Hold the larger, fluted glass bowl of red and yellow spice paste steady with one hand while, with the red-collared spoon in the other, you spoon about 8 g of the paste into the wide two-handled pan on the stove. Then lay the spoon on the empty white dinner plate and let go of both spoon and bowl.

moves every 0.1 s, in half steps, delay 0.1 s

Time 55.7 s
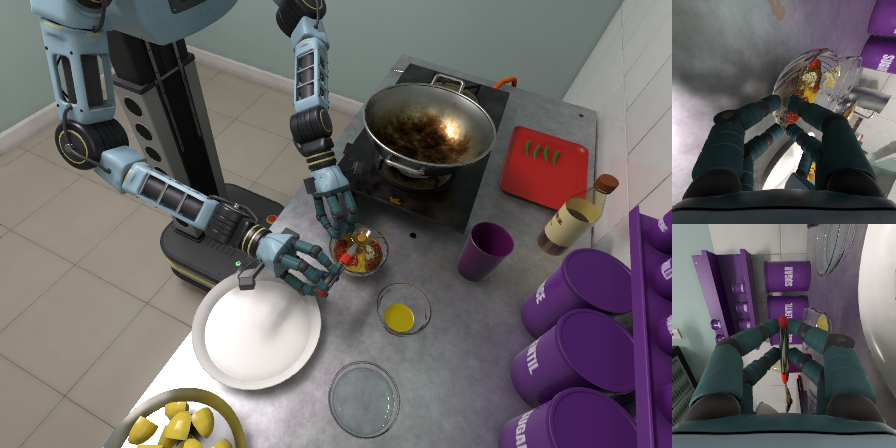C552 R504644331586500449501600502004t519490631i519510630m481511630r481490631e390624392 L512656368532569435542428445001t519507631i519490631m481492630r481510631e485595477

hold
hold
hold
hold
hold
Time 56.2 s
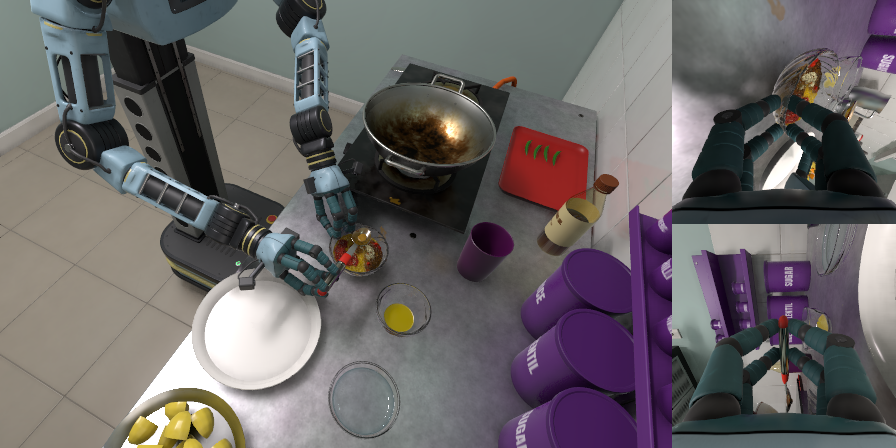C552 R504644331586500449501600502004t519490631i519510630m481511630r481490631e390624392 L512656368532569435542428445001t519507631i519490631m481492630r481510631e485595477

hold
hold
hold
hold
hold
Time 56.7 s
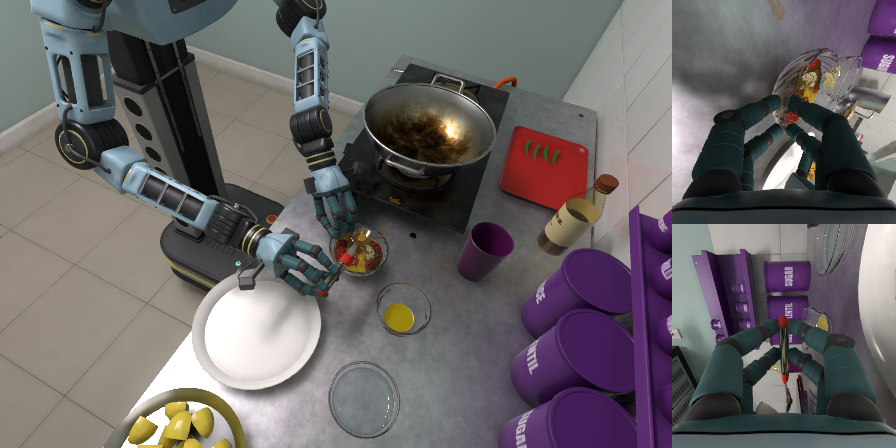C552 R504644331586500449501600502004t519490631i519510630m481511630r481490631e390624392 L512656368532569435542428445001t519507631i519490631m481492630r481510631e485595477

hold
hold
hold
hold
hold
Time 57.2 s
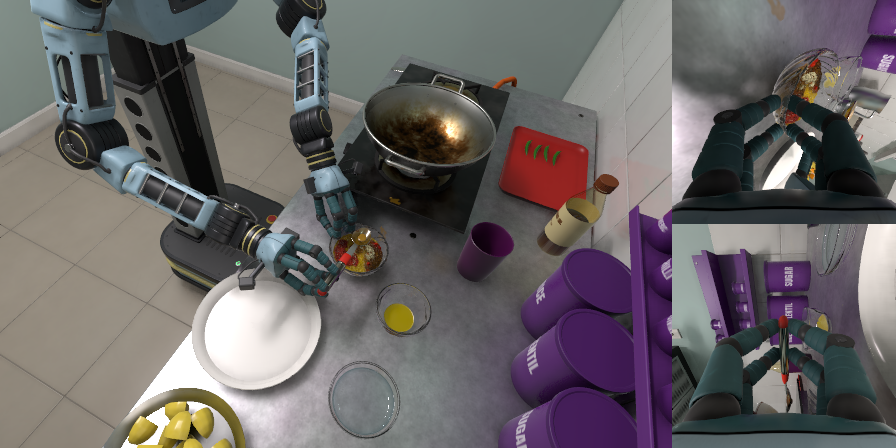C552 R504644331586500449501600502004t519490631i519510630m481511630r481490631e390624392 L512656368532569435542428445001t519507631i519490631m481492630r481510631e485595477

hold
hold
hold
hold
hold
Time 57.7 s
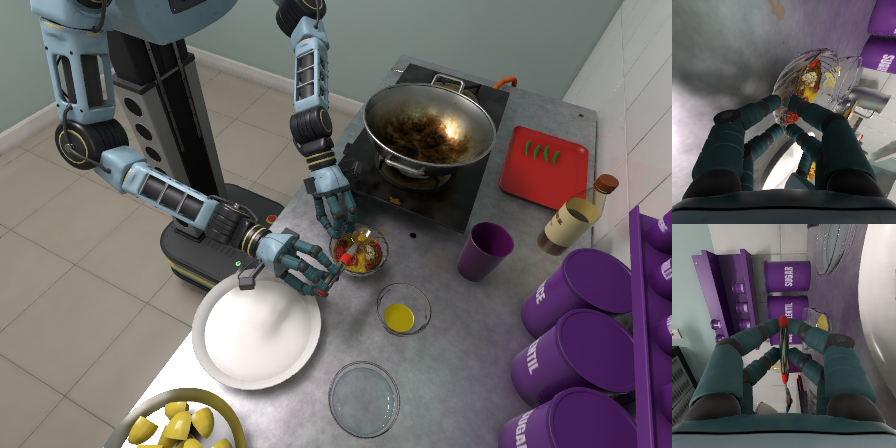C552 R504644331586500449501600502004t519490631i519510630m481511630r481490631e390624392 L512656368532569435542428445001t519507631i519490631m481492630r481510631e485595477

hold
hold
hold
hold
hold
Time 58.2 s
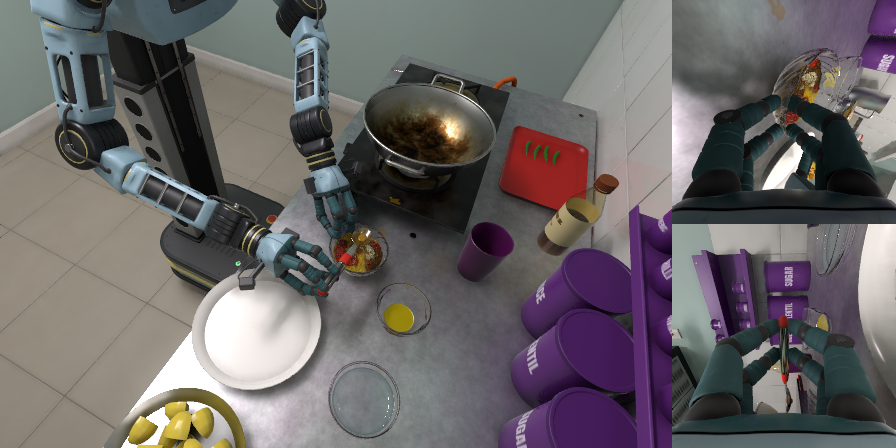C552 R504644331586500449501600502004t519490631i519510630m481511630r481490631e390624392 L512656368532569435542428445001t519507631i519490631m481492630r481510631e485595477

hold
hold
hold
hold
hold
